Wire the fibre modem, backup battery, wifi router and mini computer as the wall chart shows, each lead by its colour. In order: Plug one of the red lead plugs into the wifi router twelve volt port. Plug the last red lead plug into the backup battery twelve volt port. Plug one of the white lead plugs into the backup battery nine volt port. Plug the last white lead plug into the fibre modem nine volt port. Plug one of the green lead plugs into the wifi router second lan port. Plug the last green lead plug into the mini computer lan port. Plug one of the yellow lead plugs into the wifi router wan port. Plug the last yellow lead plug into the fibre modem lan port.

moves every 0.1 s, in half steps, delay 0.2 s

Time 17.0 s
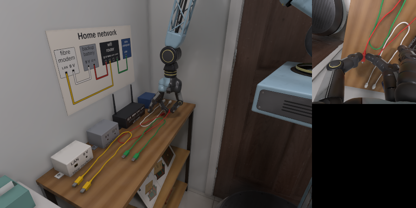C525 R512607461498600500401497516005t500485675i530599675m500513677r470599674e549430443

R479488494498424513500
R476490494496426511500
R474492491495426512500
R468494485494426511500
R466496479491424511500
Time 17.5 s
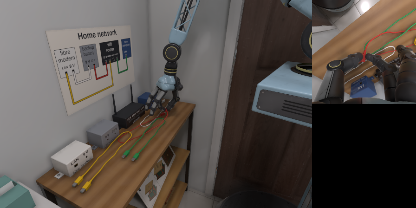C525 R507604459489599495413488452005t500485675i530595676m500513677r470595676e560430454

R457498471489426509500
R439500460490434506500
R422502446491446505500
R411506437494464502500e456558520
R411510437496480501500
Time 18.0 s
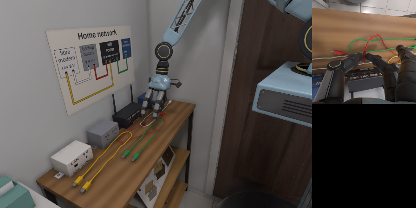C525 R496604452490598481459478412005t500485675i530595676m500513677r470595676e571441473

R420520450
R432528467
R450530491
R466522506
R482512510
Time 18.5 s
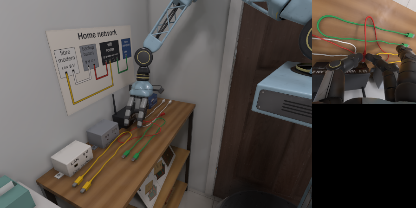C525 R476608440492597477471476407005t500485675i530595676m500513677r470595676e557454474

hold
hold
hold
hold
Ri500513493r500513494
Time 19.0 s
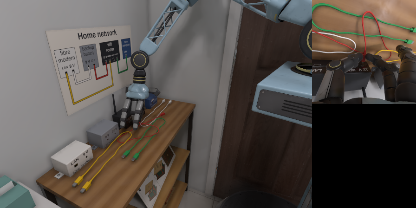C525 R472611441492597477471476408005t500485675i530595676m500513677r470595676e554458474

Ri500516491r500516491
Ri500516491r500516491
Ri500515489r500515489
Ri500514490r500515489
Ri500511491r500512490
Ri500507495r500508493
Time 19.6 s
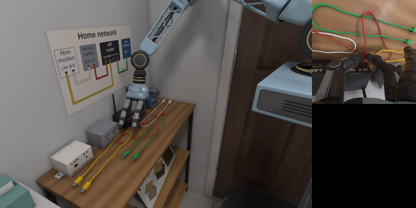C525 R472611441492597477471476408005t500485675i530613666m500513677r470613666e554458474

Ri500504496
hold
hold
R494502500500506500500
R489502499500512500500
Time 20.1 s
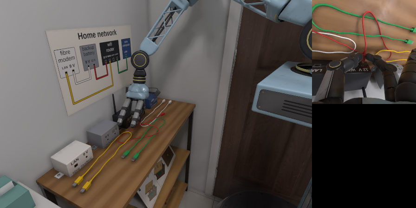C525 R473611441492597477471476408005t500485675i530624658m500513677r470626656e554458474

R484502500500512500500
R487500503
R488500505
R488500505
R490500504
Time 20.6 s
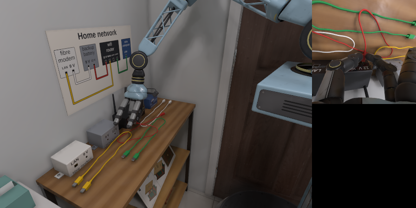C525 R470611442490597478465476410005t500485675i530621660m500513677r470626655e552458473

R491498505
hold
hold
hold
R491502505501498502500
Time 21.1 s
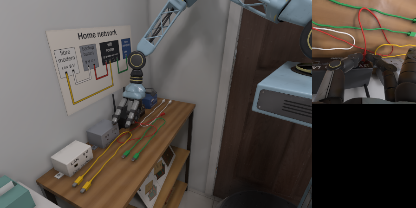C525 R468611443491597478465476410005t500485675i530621660m500513677r470626655e552459473

R485502507501494502500
R484502509
R484502509
R482502507
hold
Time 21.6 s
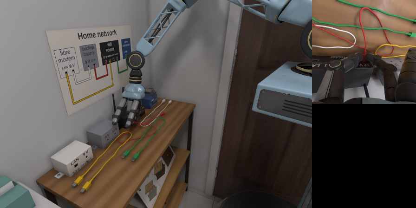C525 R468611443492597478467476409005t500485674i530621660m500514677r470626655e551460474

R488500505
hold
hold
R494500502
R500500500
R502500499
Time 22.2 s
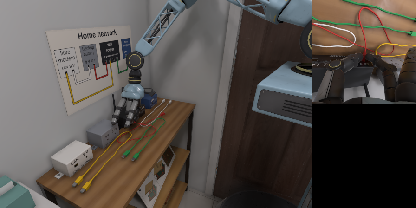C525 R467611443491597478467476409005t500485674i530621660m500514677r470626655e551461474

R504500499
hold
hold
Rt500519491i500504496m500470485
Rt500507497i500502499m500489496
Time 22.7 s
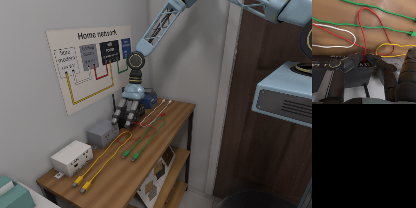C525 R467611443490597478467476409005t500485674i530621660m500513677r470626655e551460473

R502498499t500499500i500501500m500500501
Rm500501500
hold
Rt500500499m500500499
Rt500498499m500502499
R500500500t500497499m500502499
hold
Rt500499500i500501499m500502500
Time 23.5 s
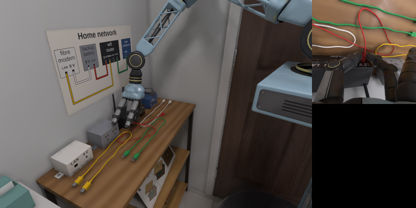C525 R467611443491597478467476409010t500482675i530621661m500516678r470626655e551460473

R503496500t500498501i500503498m500502501r500499501
R510480496i500504497
R520462493t500498501
R529460496m500501500
R532472504t500499501i500501499m500501500
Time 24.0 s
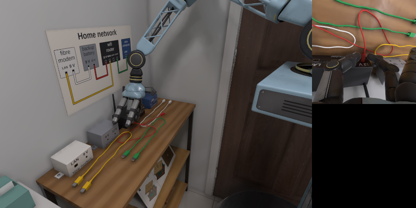C525 R468609443491597478467476409016t500479675i530623659m500519678r470625656e552459473

R522488504
Ri500502498
hold
R500502500
Ri500503497
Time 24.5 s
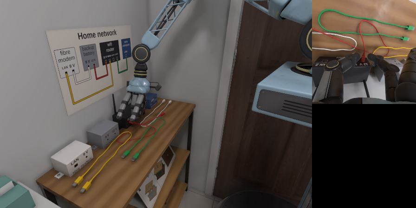C525 R473604443490597478467476409019t500478676i530623659m500520678r470625656e557452473

hold
hold
Re492490488
Re482480470
Re475472458
Re475474456
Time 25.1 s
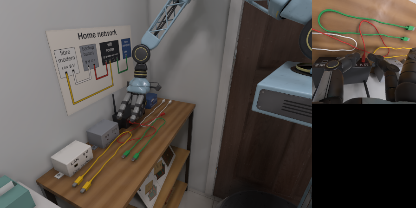C525 R474604443491597478467476409019t500478676i530622659m500520678r470625656e557452472

Re475476458
Re476478457
Re475480458
R502500499e476482457
Re477482459
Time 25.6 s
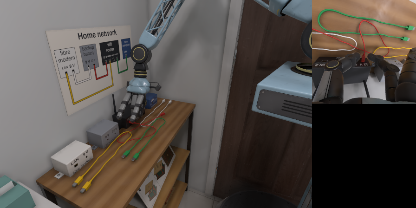C525 R473604443490597478467476409019t500478676i530622659m500520678r470625656e551446463

Re476486460
Re476486460
Re479488463
hold
hold
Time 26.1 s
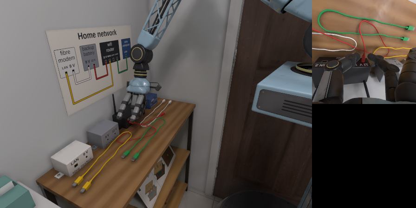C525 R473604443490597478467476409019t500478676i530622659m500520678r470625656e545442453

hold
R516498513
R532498531499500498500
R551498556497500500500
R558498574496502501500
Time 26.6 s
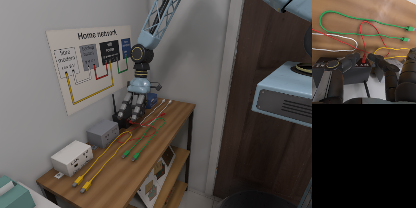C525 R475604444491597478467476409019t500478676i530622659m500520678r470625656e544440450

R562500584e554500554
R560502585497504500500e552504551
R551508575497502500500e543510547
R545512564497502500500e537514542
R535514546e523512530
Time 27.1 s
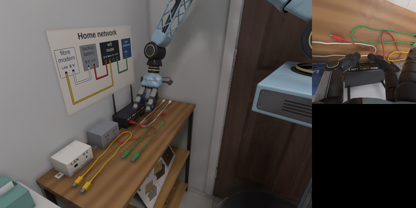C525 R490604462490596476465474410019t500478676i530622659m500520678r470625656e556440462

R526512533
R513506518
hold
hold
hold
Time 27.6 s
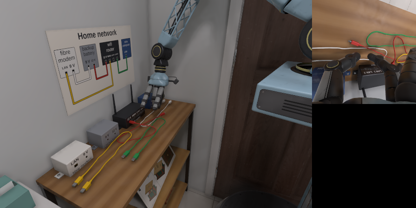C525 R497607471490596475465472410019t500478676i530622659m500520678r470625656e563443470

R500510497
R502520493
R502528493
R502528496
R502524499
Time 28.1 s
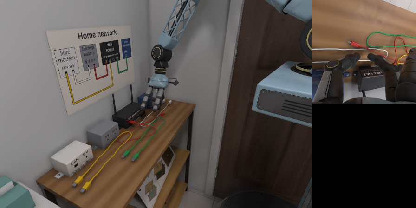C525 R497609471490596475465473410019t500478676i530622659m500520678r470625656e562444470

R502518499
R508508493
R518504487
R530500479
R536500474
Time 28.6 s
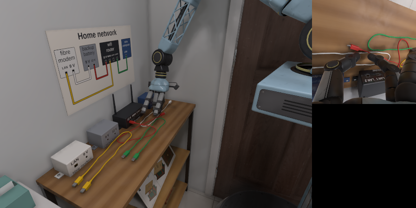C525 R498614470490596475465473410019t500478676i530622659m500520678r470625656e560447472

R539498472
R539500472
R537500473
R534500476
R527500479
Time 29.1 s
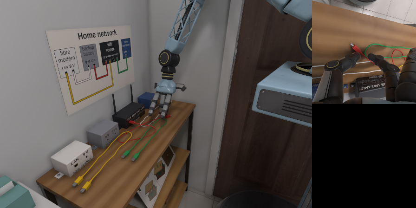C525 R507614463490596475465473410019t500478676i530622659m500520678r470625656e563444471

R521498485t500499500
R512486492499508498500
R504474499502518499500
R501472502505544496500
R503480500508568493500
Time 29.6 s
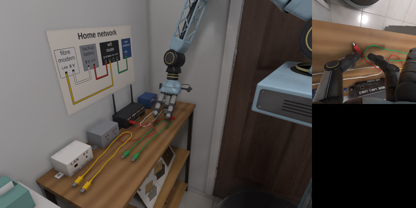C525 R512612459489596475462473412019t500478676i530622659m500520678r470625656e566441470

R506488500509582492500
R506492500508584491500
R506494500506582489500
R504496502506580489500
R504496502505576488500e436484407
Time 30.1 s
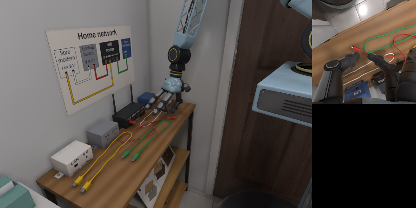C525 R513608460484598490416481449019t500477676i530622659m500520678r470625656e561432458

R504498502502574487500
R503498500502574487500
R503498503500574487500
R503496503498576486500
R504498505497580487500
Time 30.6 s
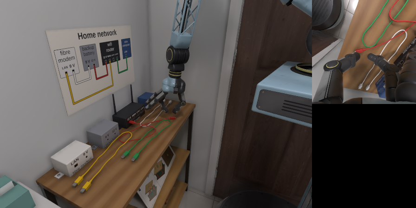C525 R514607461491600501401491513019t500477676i530622659m500520678r470625656e547429438

R503498503495574488500
R504500502495560491500e457520442
R503498503498540494500
R500500500
hold
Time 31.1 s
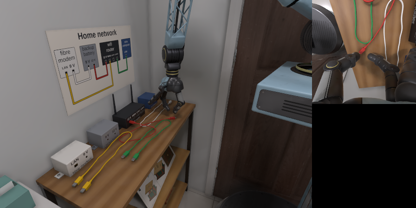C525 R515607462500600499426501567019t500477676i530622659m500520678r470625656e535431421

hold
hold
R500510497499518498500
R500520497499536498500
R497532497500550500500
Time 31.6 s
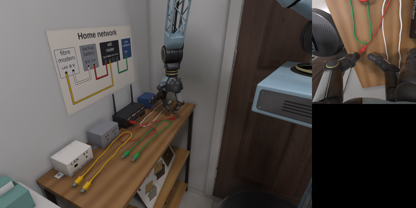C525 R515607462501600499429501571019t500477676i530622659m500520678r470625656e533433418

R497536497501550502500
R500536497500534500500
R499528498500514500500
R499520498
R500512500
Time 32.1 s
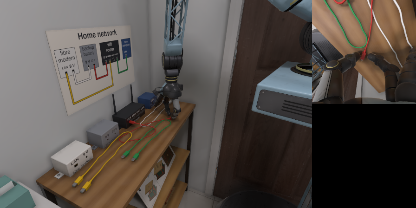C525 R515615461501600498458502591019t500477676i530622659m500520678r470625656e527439418

hold
Rt500501500
hold
Rm500500501
hold
hold
R500500500m500501501
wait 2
Rt500502500i500502498m500499500
Rt500505500m500495500
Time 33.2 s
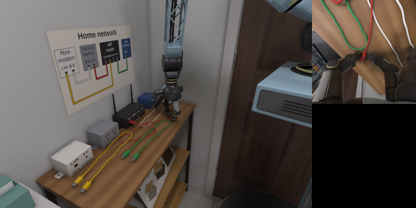C525 R514616461501600499458501591018t500478676i530622659m500519678r470625656e527440420

hold
Rt500505500i500503497m500495500
Rt500505500m500495500
Rt500502499m500497498r500499501
Rt500504498i500501499m500492497r500495504
Rt500506497i500497503m500488495r500493506
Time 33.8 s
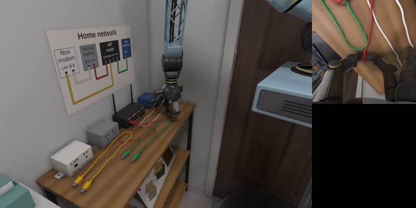C525 R514616461501600499458501591009t500483676i530621660m500516679r470625656e527440420

Ri500493505r500493506
R501498502t500507497i500492506r500492506
R500494500i500492506m500489496r500492506
R500490500i500492505r500492506
R500484500i500493504r500492505
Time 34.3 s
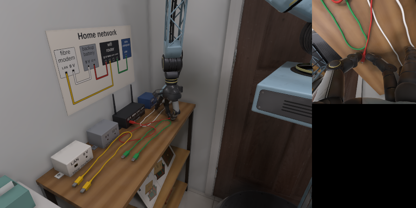C525 R514616461501600499458502591007t500483675i530613666m500514678r470616664e527440420

R500476500i500496502r500492505
R500468500i500494503r500492505
R500468500i500493504r500492505
R501472502i500493504r500492504
R500484500i500495503
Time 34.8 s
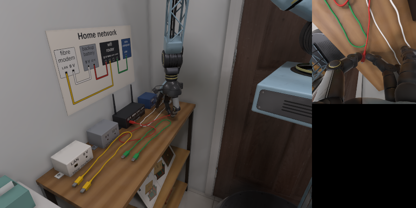C525 R514611461500600499458501591007t500483675i530604672m500514678r470604672e528437417

hold
Rr500497501
R501500502
hold
hold
hold
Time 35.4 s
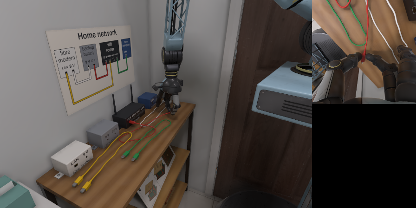C525 R514608461501600499458502591007t500483675i530597676m500514678r470595676e530435414

R497498497501484502500t500509496i500502499m500485494r500502499
R496496493504466502500t500518492i500503498m500473486r500505498
R494492490505444503500t500526487m500461477r500504499e519482510
R491492484507430505500i500501499r500501500e527478522
R490490485507422508500t500526486i500498501r500497501e537474537
R491490484505420509500i500496501e543474547
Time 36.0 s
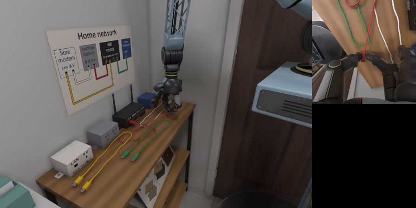C525 R514607460500600501440499580005t500484675i530599674m500513677r470599674e532433416

R490490485504418507500i500496502r500497501e548478556
R487490485502420509500i500497501e548482562
R483492486502420509500e546488563
R480492483501420510500e544492563
R476494481498420510500
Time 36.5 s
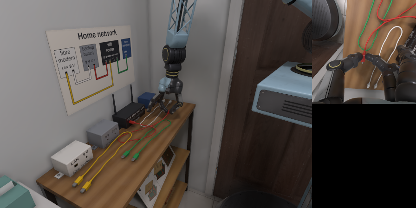C525 R511605456492600502403492522005t500485675i530596676m500513677r470596676e542427427

R473494478497420508500
R469496474495420510500
R464496468495420510500
R456498459494420508500
R447500448492422507500
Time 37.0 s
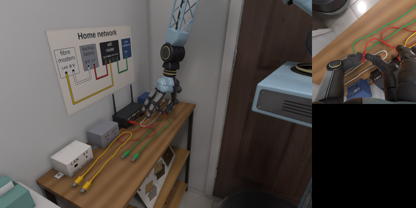C525 R504604450486599494412485454005t500485675i530595676m500513677r470595676e551427440

R432500434492432507500
R423500424494444505500e461528491
R418500415497462503500
R416502412496478501500
R417506413497488500500
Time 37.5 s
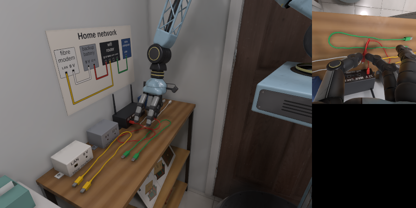C525 R490604437489597480457477413005t500485675i530595676m500513677r470595676e548433446

R419512419498494501500
R424520431
R433526453
R447526482498500501500
R463522500
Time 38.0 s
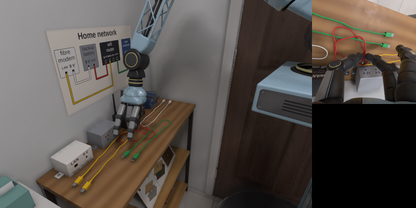C525 R469606416491597478468476408005t500485675i530595676m500513677r470595676e534439434

R481512509
R494504505
hold
R500500500501500502500
hold
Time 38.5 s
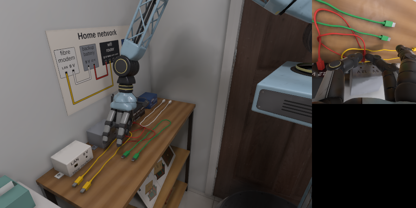C525 R461611415491597477468475409005t500485675i530595676m500513677r470595676e528446433

hold
hold
Ri500505498r500506498
Ri500516491r500516491
Ri500516491r500516491
Ri500516490r500516490
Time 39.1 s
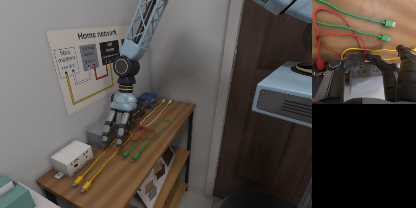C525 R460611415491597478468476408005t500485675i530597675m500513677r470599675e528445433

Ri500515489r500515489
Ri500513490r500514488
Ri500510492
Ri500506495r500506495
Ri500504497
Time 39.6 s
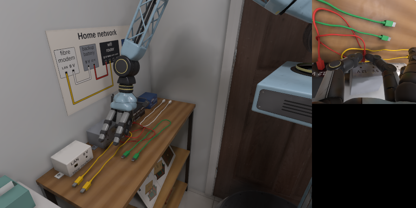C525 R460611415491597478468476408005t500485675i530621660m500513677r470622659e528445433

hold
hold
hold
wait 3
R491500505500506500500
R481500509500510500500
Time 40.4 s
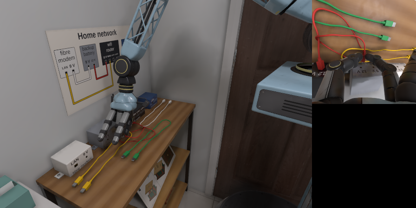C525 R460611415491597478468476408005t500485675i530627655m500513677r470626655e528445433

R479500510500508500500
R484500509
R488500508
R490500506
R491500505e495504494
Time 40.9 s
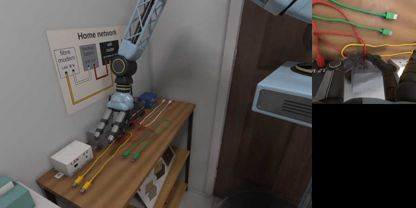C525 R457611417490597478464476410005t500485675i530627655m500513677r470626655e527447432

R490498504
R491500502
hold
hold
hold
